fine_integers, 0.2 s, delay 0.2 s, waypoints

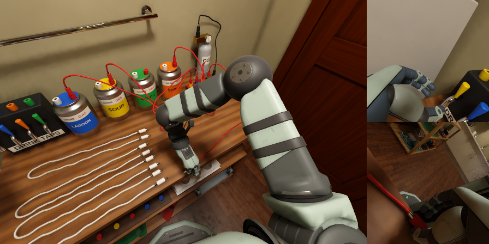R 352 -112 21, -3 5 -100, -93 -36 1, 26, tips 13 20 104, 20 59 105, 6 59 105, -8 33 56. L 504 503 175, 91 7 -41, 15 -97 18, 27, tips 13 -20 104, 20 -59 105, 5 -59 106, -8 -34 55. Base. Head -16 50. Camera 128 -20 582, 62 -18 -77, -28 -96 0
35245,-11226,2087,-25635,17650,862,2631,1255,1985,10441,1975,5857,10518,569,5896,10514,-814,3335,5567,50391,50307,17461,25523,3558,16713,2681,1278,-1970,10392,1981,-5901,10514,509,-5919,10566,-811,-3383,5535,0,0,0,-2819,8724

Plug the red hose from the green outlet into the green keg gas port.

35195,-11126,1007,-25619,17646,827,2670,1257,1996,10442,1947,5899,10522,544,5984,10543,-815,3330,5570,50346,50328,17492,25529,3425,16830,2777,1217,-1870,10371,1983,-5895,10516,556,-5994,10500,-814,-3382,5546,7,-30,1,-2816,8724
